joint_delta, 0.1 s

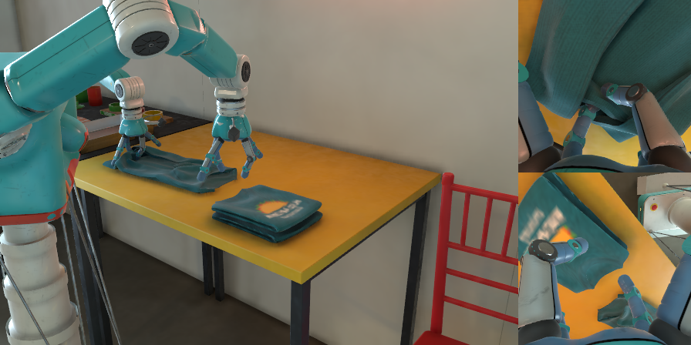R joints 121 49 -117 98 -57 62 108, 474 -166 145, 0 1 -100, -61 79 0, 50, tips 0 -32 123, 96 0 108, 0 32 123, -92 0 113. L joints 22 92 -36 143 -103 78 10, 265 369 15, 0 2 -100, 65 -76 -2, 2, tips 0 4 122, 97 0 108, 0 -11 122, -86 0 117. Torso joints 375. Base. Camera 290 -1194 534, 21 91 -36, 97 -23 -1

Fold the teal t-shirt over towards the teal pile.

Rt500500500i500500500m500500500r496500497 L520498507503524525505498t500498499i500500500m500504499r498500499 B500500500
